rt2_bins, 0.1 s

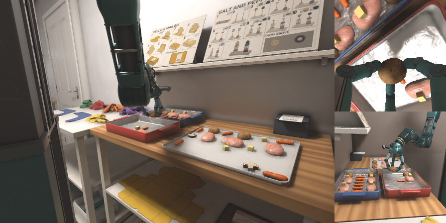R 327 437 92, 11 18 -98, -69 -69 -21, 45, tips 0 -27 152, 31 18 152, -26 15 152. Base. Camera -15 -389 270, 45 87 -19, 88 -46 -5

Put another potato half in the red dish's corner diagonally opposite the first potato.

0 122 151 126 125 126 137 203 128 128 128 128 128 128 128 128 128 128 128 128
